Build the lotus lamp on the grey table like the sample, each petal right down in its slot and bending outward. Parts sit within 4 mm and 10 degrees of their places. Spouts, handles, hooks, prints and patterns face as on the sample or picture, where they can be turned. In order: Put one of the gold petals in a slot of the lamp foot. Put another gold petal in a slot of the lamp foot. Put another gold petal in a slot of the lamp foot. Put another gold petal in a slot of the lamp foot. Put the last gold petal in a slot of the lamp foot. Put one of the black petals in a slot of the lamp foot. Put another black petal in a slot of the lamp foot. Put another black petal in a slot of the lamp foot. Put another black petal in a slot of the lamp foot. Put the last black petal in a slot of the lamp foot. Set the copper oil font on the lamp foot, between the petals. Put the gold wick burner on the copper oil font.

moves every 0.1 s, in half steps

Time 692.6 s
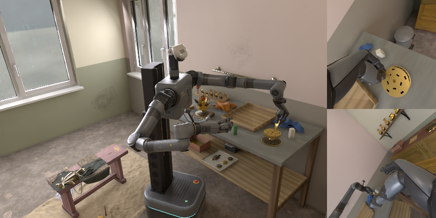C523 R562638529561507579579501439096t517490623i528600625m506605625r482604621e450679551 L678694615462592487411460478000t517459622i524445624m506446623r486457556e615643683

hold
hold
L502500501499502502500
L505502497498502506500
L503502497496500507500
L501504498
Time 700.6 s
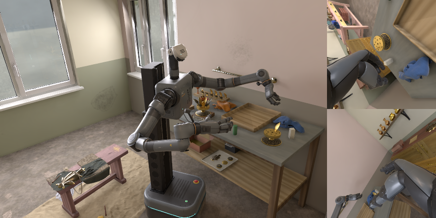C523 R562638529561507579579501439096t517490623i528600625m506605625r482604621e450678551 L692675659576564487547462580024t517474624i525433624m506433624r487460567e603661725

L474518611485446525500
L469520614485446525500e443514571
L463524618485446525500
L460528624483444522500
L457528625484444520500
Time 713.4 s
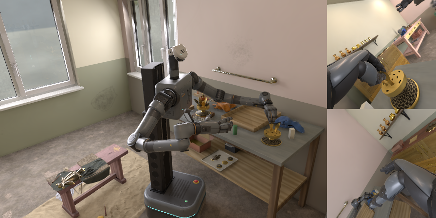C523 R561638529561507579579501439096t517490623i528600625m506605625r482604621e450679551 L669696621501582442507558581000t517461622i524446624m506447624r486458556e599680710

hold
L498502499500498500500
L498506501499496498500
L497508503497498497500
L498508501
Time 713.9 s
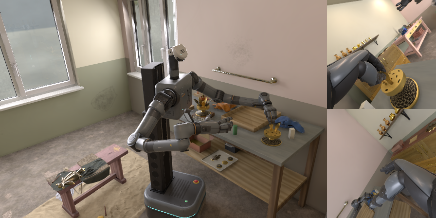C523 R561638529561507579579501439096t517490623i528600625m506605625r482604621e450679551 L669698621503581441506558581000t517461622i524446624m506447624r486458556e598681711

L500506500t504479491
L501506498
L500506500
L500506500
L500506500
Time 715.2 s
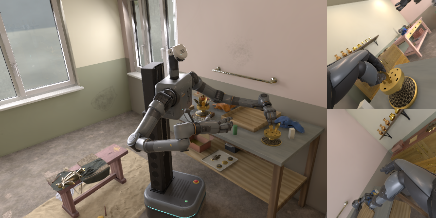C523 R561638529561507579579501439096t517490623i528600625m506605625r482604621e450679551 L669699621503581441506559581000t517462623i524445624m506446624r486458556e597682710

Lt500501500i500498500m500498500
Lt500501500i500498500m500498500
Lt500502500i500497500m500497500
Lt500509500i501491500m500490500r500501504
Lt500511500i501491500m500489500r500501505
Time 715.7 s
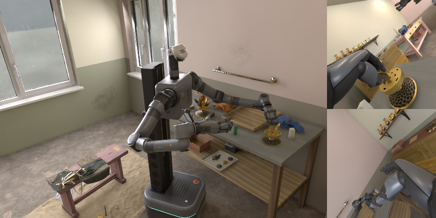C523 R561638529561507579579501439096t517490623i528600625m506605625r482604621e450679551 L669700621503581441506559581013t517468623i525438624m506439624r487458558e597682710

Lt500508500r500501505
Li500497500r500501506
L502498501r500501505
L503494505i500499500
L502486509r500500502
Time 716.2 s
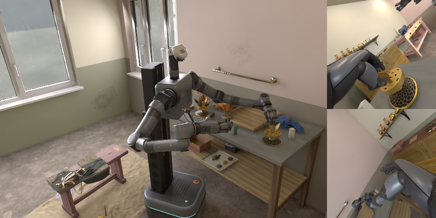C523 R561638529561507579579501439096t517490623i528600625m506605625r482604621e450679551 L669699622503581441506559581024t517474623i525433624m506433624r487460566e597682710

L502474517
L500464523
L498454531
L496448538504502499500
L490452553509506498500
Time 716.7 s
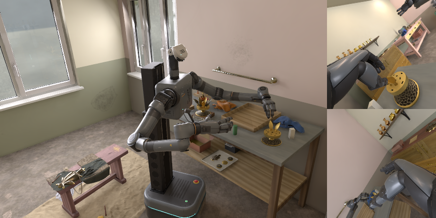C523 R562638529561507579579501439096t517490623i528600625m506605625r482604621e450679551 L668689629503581442507558581024t517474623i525433624m506433624r487460567e598678717

L483458570513510497500
L475470591519514497500
L469480606522516496500
L467486613524518494500e481466563
L466486617525520492500e477464560
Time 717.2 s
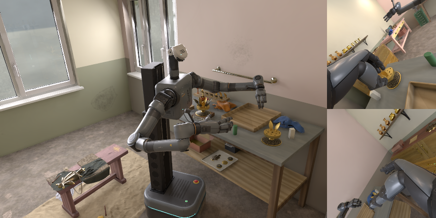C523 R562638529561506579579501439096t517490623i528600625m506605625r482604621e450679551 L660681657501591459522540589024t517474623i525433624m506433624r487460567e595669733

L464488617525520490500
L464488617525520490500
L463488618525518490500
L463486618525518490500
L463488618524520488500e457458550
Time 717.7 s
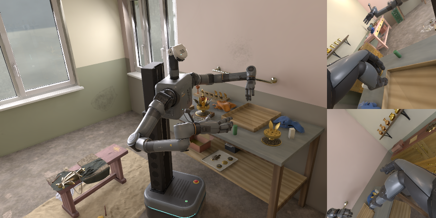C523 R561638529561506579579501439096t517490623i528600625m506605625r482604621e450679551 L650677689506598481540515591024t517474623i525433624m506433624r487460567e586657750

L463488618523520486500
L463488618523518486500
L461488618523518486500
L461494620523518486500
L461498620521518485500e437470534
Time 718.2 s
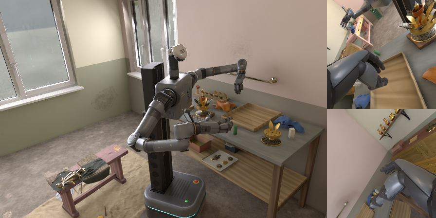C523 R561638529561506579579501439096t517490623i528600625m506605625r482604621e450679551 L640675721519598499555491583024t517474623i525433624m506433624r487460567e571647762

L461506618521518483500e429474532
L461512618522518481500e428482528
L461516620520518481500
L461518620518518480500
L461520620518518480500
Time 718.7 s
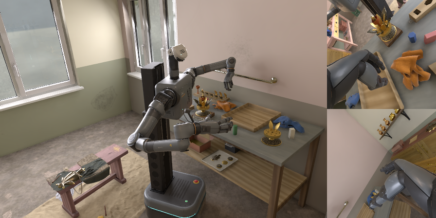C523 R561638529561506579579501439096t517490623i528600625m506605625r482604621e450679551 L631678752537592511564466569024t517474623i525433624m506433624r487460567e551646768

L459522619518518480500
L459522619518518478500
L458520621517518478500
L458522621515518477500
L458522621515516477500
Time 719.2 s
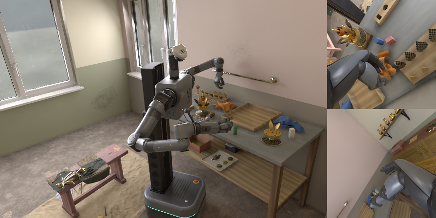C523 R561638529561507579579501439096t517490623i528600625m506605625r482604621e450679551 L621683784557581515565444552024t517474623i525433624m506433624r487460567e532651769

L458524623513516477500
L458524621513518475500
L459526617511516476500
L461528610508516477500
L469538591507512481500
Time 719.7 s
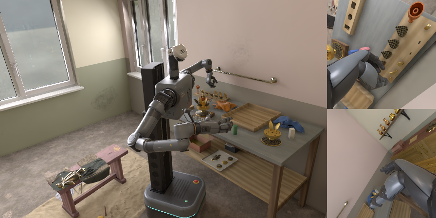C523 R561638529561507579579501439096t517490623i528600625m506605625r482604621e450679551 L612688811574566511559428537024t517474623i525433624m506433624r487460567e522654767

L476548566506508485500
L485552539505504491500
L493550517
L496536505
L498524501
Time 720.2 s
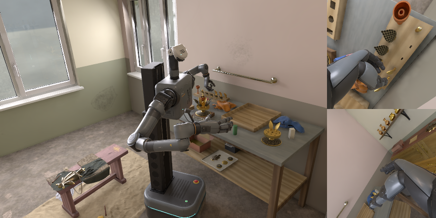C523 R561638529561507579579501439096t517490623i528600625m506605625r482604621e450679551 L609700821579561510555423533024t517474623i525433624m506433624r487460567e521659765

L498512499500500500500
L500504500
hold
hold
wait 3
L502504501
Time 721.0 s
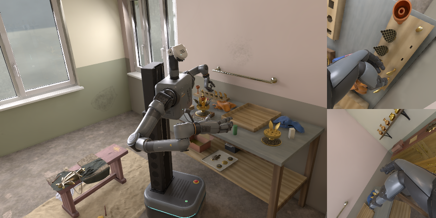C523 R561638529561507579579501439096t517490623i528600625m506605625r482604621e450679551 L609701821579561510555423533024t517474623i525433624m506433624r487460567e521660765

L505510504
L511518505
L515526506
L516532509502502501500e523516498
L518532509t500498500i500502500m500502500
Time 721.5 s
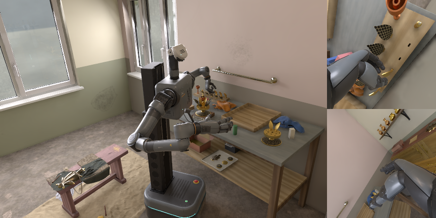C523 R561638529561507579579501439096t517490623i528600625m506605625r482604621e450679551 L613707823579561510555423532024t517474623i525433624m506435624r487460567e525662765

L516528509i500501500
L510526509t501494499i500503499m500501499r500500497
L504518507t501491498i500504499m500502499
L501512504t501491498i500505499m500501499r500500497
Lr500500497
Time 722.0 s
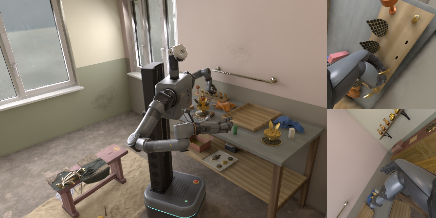C523 R561638529561507579579501439096t517490623i528600625m506605625r482604621e450679551 L615711824579561510555423532008t518464621i525438623m506440622r487460563e530663765

Lt500496500m500500501r500500497
Lt500501501m500499501r500500497
Lt500499500i500501500m500500501r500500497
Lt500498499
Lt500496499i500503500m500501500r500499497
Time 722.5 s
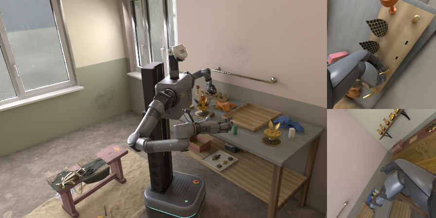C523 R561638529561507579579501439096t517490623i528600625m506605625r482604621e450679551 L615712824579561510555423532006t518463622i525440623m506441623r487460559e530663765

Lt500496499
Lt500496499m500501500
Lt500496499i500502500m500501500r500499499
Lt500495499m500501500
Lm500501500r500499499
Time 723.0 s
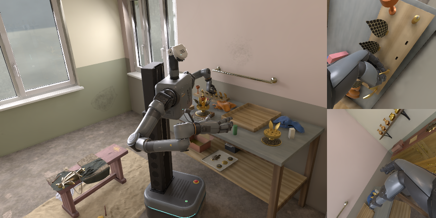C523 R561638529561507579579501439096t517490623i528600625m506605625r482604621e450679551 L615712824579561510555423532003t517462622i524443623m506443623r486458556e530663765

Li500502500m500502500
Lt501494499
hold
Lt501493498i500502499m500502499
Li500503499
hold
Lt501490497i500504499m500502500r500500501
L500496500t502483493i499508497m500505498
L498490499499500498500t502479491i499510496m500507497
L495472496t502479491i499511496
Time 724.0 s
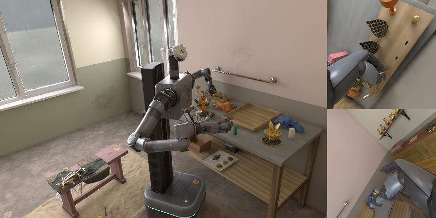C523 R562638529561507579579501439096t517490623i528600625m506605625r482604621e450679551 L615711825579561510555423532000t517460622i524444624m506447622r486457557e529663765

L490450491m500507497
L483426485i499512495r500500499
L478418482500498500500t502484494i499511496m500507497
L476414475t502488496i499509497m500506497e465478501
L474414466498496501500t502485494i499510496m500507496
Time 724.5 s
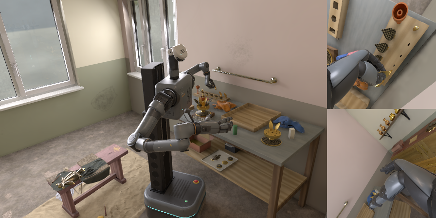C523 R562638529561507579579501439096t517490623i528600625m506605625r482604621e450679551 L610693820579560510555423533000t517459622i524444624m506447623r486457556e522657766

L483422450498490501500t503483492i499512495m500508495
L497434429496486501500t503481492m500509495
L515460407493484502500t503480491i499513494m500510495
L533482387491480502500i499513495
L545502373487478501500
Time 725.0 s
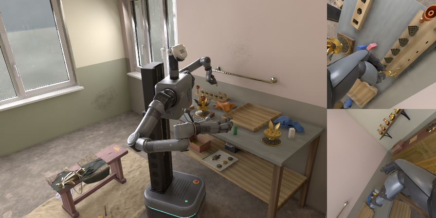C523 R561638529561507579579501439096t517490623i528600625m506605625r482604621e450679551 L611679799576562519551425543000t517459622i524444624m506447623r486457556e514656765

L553512367484480498500e518532495
L558518365482482497500e532534496
L561522363482482499500e542530499
L561526368480482499500
L563528368478482498500
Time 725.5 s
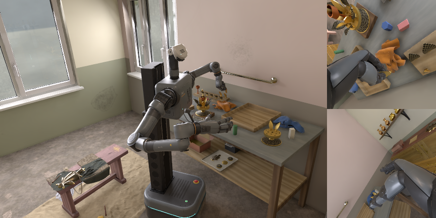C523 R561638529561507579579501439096t517490623i528600625m506605625r482604621e450678552 L626684764573565523540433563000t517459622i524444624m506447623r486457556e523663764

L562528374477484500500
L561526376475484499500
L561526376475484499500
L558522379477484500500
L556516381481484501500
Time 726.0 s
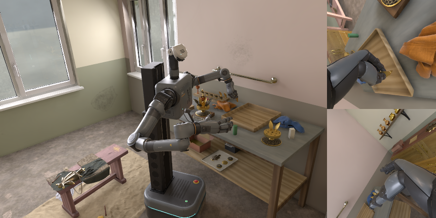C523 R562638529561507579579501439096t517490623i528600625m506605625r482604621e450678552 L642692731569570521528448581000t517459622i524444624m506447623r486457556e540669763

L551512381483484502500
L547504382487484503500
L541496381489482503500
L537488380491482504500
L535482381495480505500e602492460
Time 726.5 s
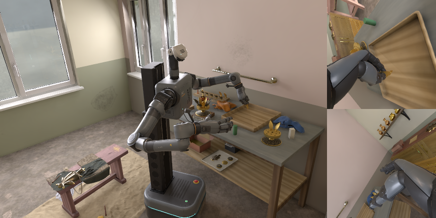C523 R562638529561507579579501439096t517490623i528600625m506605625r482604621e450678551 L653693699562574524515458590000t517459622i524444624m506447623r486457556e564668758

L530476384498480506500e607490449
L528470383500478506500e609488437
L526466383500476506500e607488420
L525460380500476506500e601492403
L524458376502476509500
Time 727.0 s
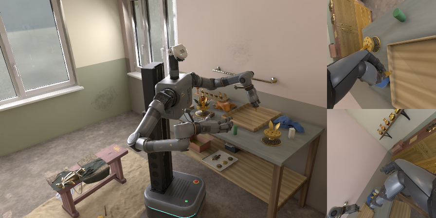C523 R562638529561507579579501439096t517490623i528600625m506605625r482604621e450678551 L660686672552578536499459591000t517459622i524444624m506447623r486457556e593666739

L522458373502474509500
L525456370502472507500
L526456368500470506500
L528458367500470506500t503481492i499513494
L530462369498470506500
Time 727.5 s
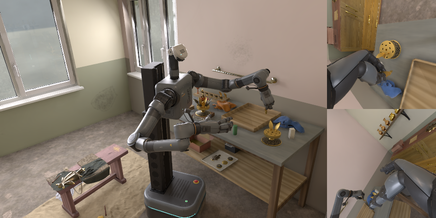C523 R562638529561507579579501439096t517490623i528600625m506605625r482604621e450678551 L667674634531581550477456587000t517459622i524444624m506447623r486457556e612657702

L530472376496470505500
L529486386495472503500
L526512407496476499500
L521540431494480498500
L516564459494488498500
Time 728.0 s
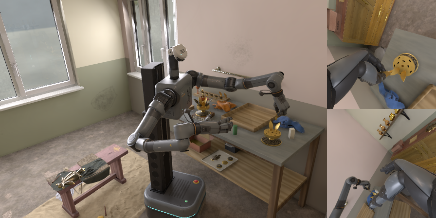C523 R561638529561506579579501439096t517490623i528600625m506605625r482604621e450678552 L673673608516583554459456580000t517459622i524445624m506447623r486457556e612644671

L509576482497494497500
L505574495497496497500
L502562501
L500540500
L500522500
